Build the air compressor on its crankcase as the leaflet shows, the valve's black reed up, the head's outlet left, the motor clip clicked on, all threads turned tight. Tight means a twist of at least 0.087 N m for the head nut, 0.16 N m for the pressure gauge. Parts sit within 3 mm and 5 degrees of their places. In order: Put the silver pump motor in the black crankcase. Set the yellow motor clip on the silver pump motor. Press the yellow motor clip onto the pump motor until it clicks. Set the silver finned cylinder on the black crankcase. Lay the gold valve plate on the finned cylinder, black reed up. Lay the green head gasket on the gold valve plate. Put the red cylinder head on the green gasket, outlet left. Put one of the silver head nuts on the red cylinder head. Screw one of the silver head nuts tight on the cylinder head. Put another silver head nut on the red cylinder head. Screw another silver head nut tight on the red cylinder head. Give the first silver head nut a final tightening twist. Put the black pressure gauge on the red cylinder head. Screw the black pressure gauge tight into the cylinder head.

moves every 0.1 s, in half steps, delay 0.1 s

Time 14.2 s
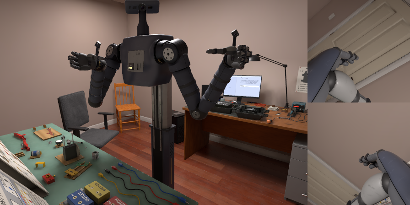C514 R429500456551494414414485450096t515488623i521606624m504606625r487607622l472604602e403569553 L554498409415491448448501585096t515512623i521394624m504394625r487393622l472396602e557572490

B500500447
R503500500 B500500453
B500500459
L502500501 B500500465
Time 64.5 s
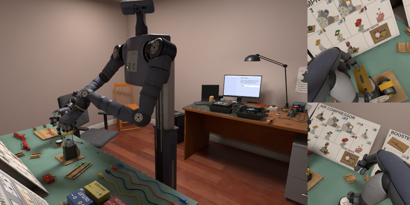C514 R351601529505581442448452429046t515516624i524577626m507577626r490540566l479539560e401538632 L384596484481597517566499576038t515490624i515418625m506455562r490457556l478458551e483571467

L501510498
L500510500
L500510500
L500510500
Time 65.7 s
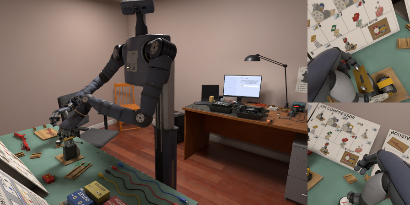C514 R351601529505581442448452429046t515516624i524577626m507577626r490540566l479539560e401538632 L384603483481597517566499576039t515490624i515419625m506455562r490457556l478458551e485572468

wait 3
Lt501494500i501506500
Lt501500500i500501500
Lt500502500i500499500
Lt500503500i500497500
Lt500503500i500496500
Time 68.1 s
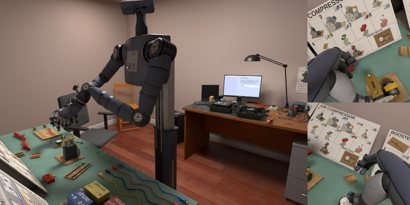C514 R351601529505581442448452429046t515516624i524577626m507577626r490540566l479539560e401538632 L387586481481597517566499576050t515498624i515409626m506457574r490459566l479461559e483571465

hold
Li500499500
Lt500503500i500495500
Lt500509500i500490499
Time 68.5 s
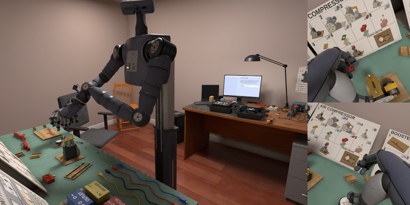C514 R351601529505581442448452429046t515516624i524577626m507577626r490540566l479539560e401538632 L387586481481597517566499575050t515498624i515408626m506457574r490459566l479461559e483571465

Lt500512499i500488498
Lt500511498i500491498
Lt500506499
hold
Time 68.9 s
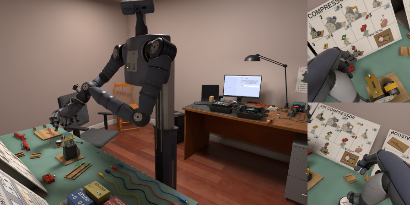C514 R351601529505581442448452429046t515516624i524577626m507577626r490540566l479539560e401538632 L387586481481597517566499575068t515509623i515396624m506457574r490459566l479461559e483571465

hold
hold
hold
L501494498500508500500t500498500i500503501
L502490497498516499500t500490502i500516501
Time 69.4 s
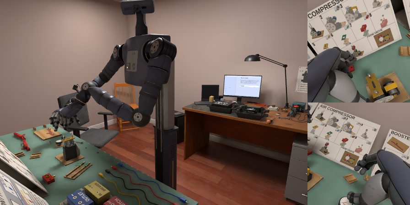C514 R351601529505581442448452429046t515516624i524577626m507577626r490540566l479539560e401538632 L387586481482597518566499575071t515512623i515395623m506457574r490459566l479461559e483571465

L505482493497530500500t500486501i500518496
L506476492497544500500t500486498i500514492e505480437
L508474489495556497500t500489493i501512484e503470419
L510474485495566497500t500489486i501510488
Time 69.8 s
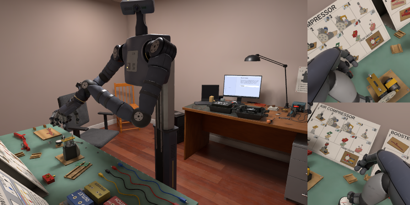C514 R351601529505581442448452429046t515516624i524577626m507577626r490540566l479539560e401538632 L388582480487597519583500555045t515496623i515416618m506457574r490459566l479461559e484568457

L513478485494572498500t501490485i501503492
L514482483494574498500t500494493i500499500
L517488483494574498500t499497499i500504499m500500499r500500499l500500499
L517496483494574501500t500498498i500503500m500500501r500501500l500499500
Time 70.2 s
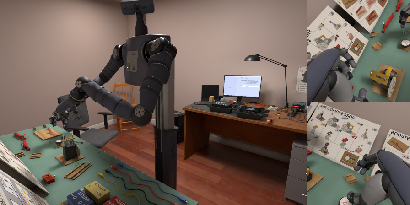C514 R351601529505581442448452429046t515516624i524577626m507577626r490540566l479539560e401538632 L391577477499598518600500506030t516485609i516422609m506457574r490459566l479461559e485561442

L518508481493576503500t500500499i500499500l500499500
L518516481493576503500t501496497i501502499m500500499r500500499l500500499
L518526481495574504500t500501500i500501499m500499500r500500501l500501500
L518534481495574504500t500499500i500504499m500500499r500499500
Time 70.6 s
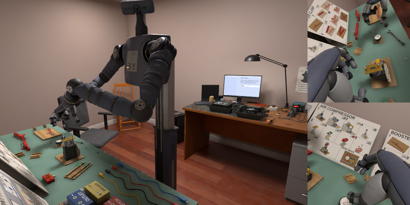C514 R351601529505581442448452429046t515516624i524577626m507577626r490540566l479539560e401538632 L396580473506599511588500452026t516482607i517425607m506457574r490460565l479461559e486553431

L520546482495574504500t500500499i499499500m500500501r500500501
L519556484497574505500
L519568484497574508500
L516576484497572508500i500499500
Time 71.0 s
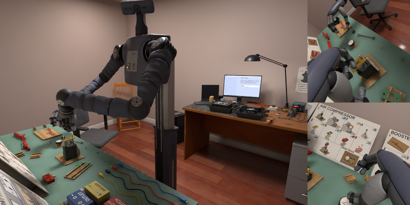C514 R351601529505581442448452429046t515516624i524577626m507577626r490540566l479539560e401538632 L400590469506600504549500413026t516482607i516425607m506456574r490460566l479461559e483550429

L514582488498568506500
L511580491498560506500
L507572493498548506500
L506558495499538504500
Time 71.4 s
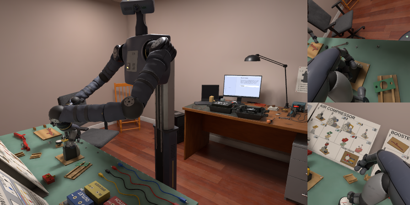C514 R351601529505581442448453429046t515516624i524577626m507577626r490540566l479539560e401538632 L402606466503600501509501400026t516482606i516424607m506456574r490460566l479461559e477550434

L505540496499526504500
L502526497499516502500
L501512498500508500500
L500504500
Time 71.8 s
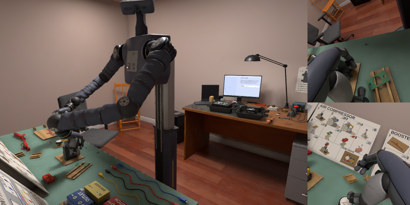C514 R351601529505581442448452429046t515516624i524577626m507577626r490540566l479539560e401538632 L403616466501600501487501401026t516482606i516424607m506456574r490460566l479461559e472551438

hold
hold
L504508501499500502500
L508520499
L514534498
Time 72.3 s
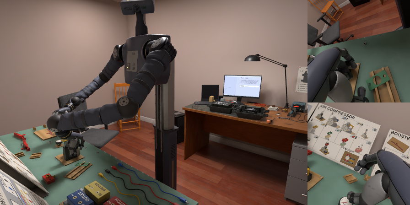C514 R351601529505581442448452429046t515516624i524577626m507577626r490540566l479539560e401538632 L403617466500600500486500401026t516482606i516424607m506456574r490460566l479461559e472551438

L516542499
L513540499
L508534499
L504530501
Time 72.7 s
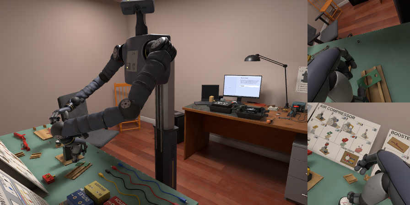C514 R351601529505581442448452429046t515516624i524577626m507577626r490540566l479539560e401538632 L406624465500600500486500401026t516482606i516424607m506456574r490460566l479461559e473553440

L503528500
L501524498
L500520500
L502512501
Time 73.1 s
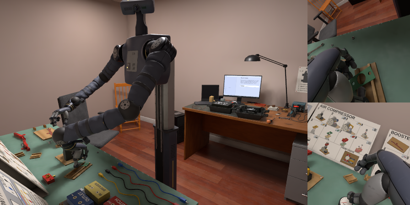C514 R351601529505581442448452429046t515516624i524577626m507577626r490540566l479539560e401538632 L407630465500600500486500401026t516482606i516424607m506456574r490460566l479461559e472555442

hold
L500500500
hold
Lt500496500i500504501
Lt501495500
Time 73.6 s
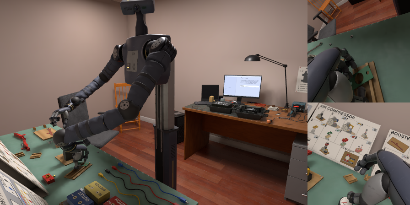C514 R351601529505581442448452429046t515516624i524577626m507577626r490540566l479539560e401538632 L407632465500600500486500401026t516482606i516425607m506456574r490460566l479461559e472555443

Li501505500
Li501505500
Lt500499500i501505500
Lt500499500i500505500
